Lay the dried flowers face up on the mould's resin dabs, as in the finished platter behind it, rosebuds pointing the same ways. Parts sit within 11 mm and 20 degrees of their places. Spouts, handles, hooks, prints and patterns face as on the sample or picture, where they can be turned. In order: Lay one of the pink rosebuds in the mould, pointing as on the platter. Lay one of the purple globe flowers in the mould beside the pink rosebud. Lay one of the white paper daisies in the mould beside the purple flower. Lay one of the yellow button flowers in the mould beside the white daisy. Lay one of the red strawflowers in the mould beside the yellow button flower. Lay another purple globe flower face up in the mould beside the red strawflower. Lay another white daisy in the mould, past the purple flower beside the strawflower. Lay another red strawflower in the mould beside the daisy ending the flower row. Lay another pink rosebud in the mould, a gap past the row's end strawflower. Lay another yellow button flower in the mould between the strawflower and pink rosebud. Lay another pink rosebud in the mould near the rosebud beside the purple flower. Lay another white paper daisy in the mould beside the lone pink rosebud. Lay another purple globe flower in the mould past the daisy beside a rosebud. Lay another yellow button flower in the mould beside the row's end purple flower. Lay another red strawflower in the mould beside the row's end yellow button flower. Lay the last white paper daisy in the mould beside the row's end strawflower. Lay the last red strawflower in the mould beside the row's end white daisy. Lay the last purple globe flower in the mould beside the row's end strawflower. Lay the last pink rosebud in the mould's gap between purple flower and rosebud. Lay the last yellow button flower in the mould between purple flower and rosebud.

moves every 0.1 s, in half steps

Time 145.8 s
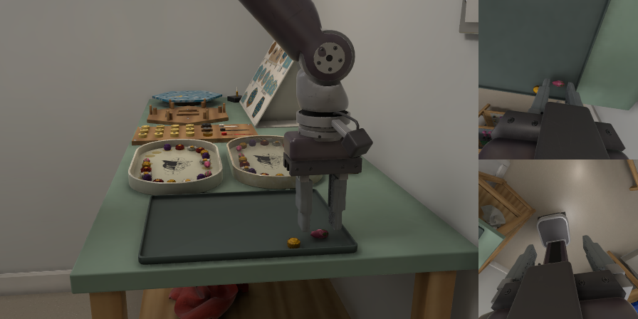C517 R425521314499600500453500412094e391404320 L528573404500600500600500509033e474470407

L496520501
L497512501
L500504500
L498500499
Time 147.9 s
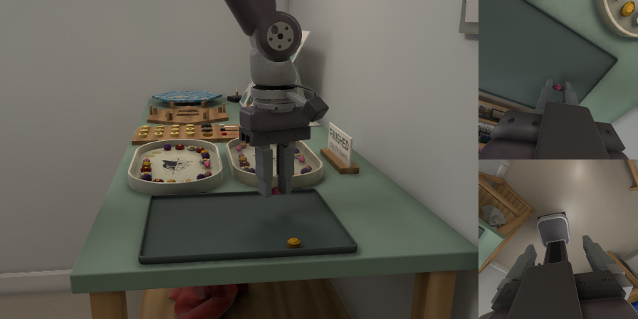C517 R425521314499600500453500412094e391404320 L512567426501600500592500539023e468455420

L433498590501470503500
L433498588502470501500
Re502500501 L434498586502470501500e464490553
L433498590502470501500
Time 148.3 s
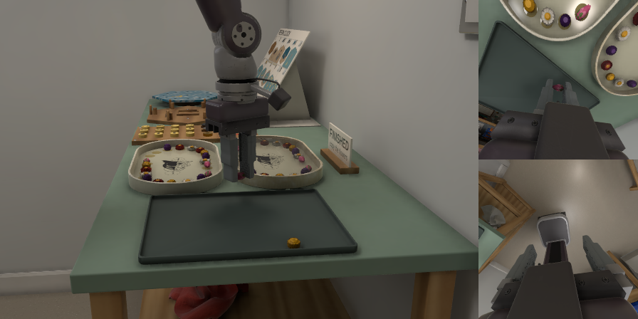C517 R425521314499600500453500412094e391404320 L499567444500600500581500558023e462451432

L433498590500470500500
L433498590500470500500
L433498588502470501500
L433498588502468501500
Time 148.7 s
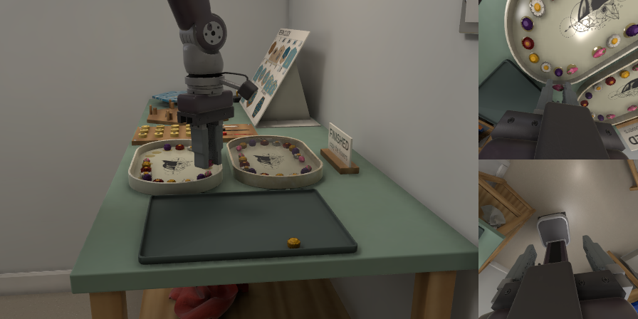C517 R425521314499600500453500412094e391404320 L485567463501600499566500575023e454449444

L433498588501470503500
L435498588501470503500
L435498590502470501500
L433498590502470501500
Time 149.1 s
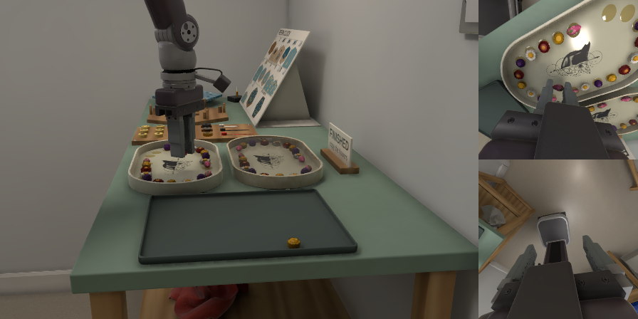C517 R425521314499600500453500412094e391404320 L472567481500600499548501588023e445450455

L433498588502470501500
L433498588502470501500
L439500583502470501500
L444502574502470501500
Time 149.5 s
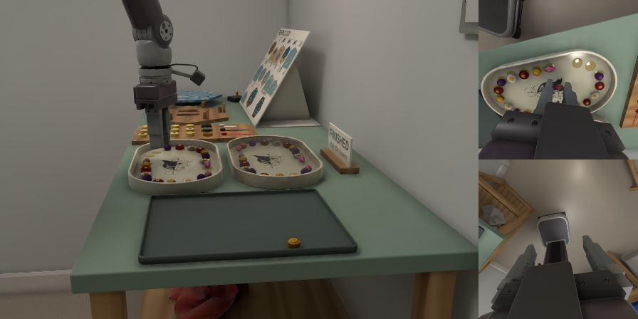C517 R425521314499600500453500412094e391404320 L459567499500600499528501596023e436452466

L459506556502474501500
L471510537501478503500
L485510520502486501500
L496506507502494501500
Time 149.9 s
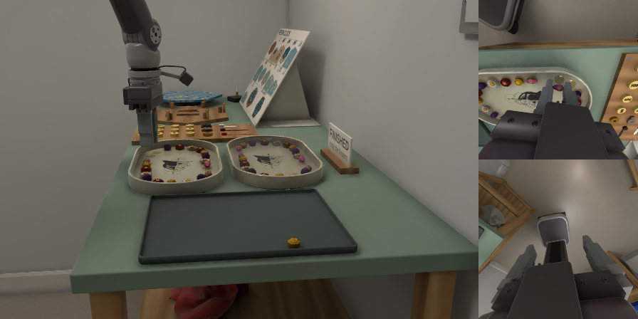C517 R425521314499600500453500412094e391404320 L452569507500600500512500599023e432456470

L499502502
hold
L498498499
hold
hold
